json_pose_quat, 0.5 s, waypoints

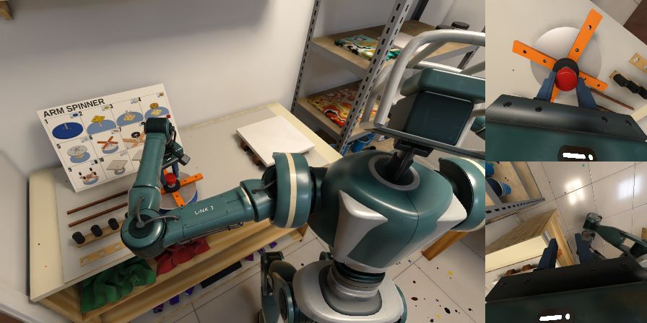R 390 -257 189, -1 0 -100, -92 -38 1, 34. L 233 553 118, 0 1 -100, -70 71 1, 39. Base. Camera -327 345 771, 70 -4 -71, -1 -100 5
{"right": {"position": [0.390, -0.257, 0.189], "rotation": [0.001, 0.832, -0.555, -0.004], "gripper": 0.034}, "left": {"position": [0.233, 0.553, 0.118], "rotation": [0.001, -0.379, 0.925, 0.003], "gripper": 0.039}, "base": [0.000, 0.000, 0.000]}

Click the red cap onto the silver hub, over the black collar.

{"left": {"position": [0.233, 0.552, 0.100], "rotation": [-0.001, -0.379, 0.925, 0.000], "gripper": 0.031}}
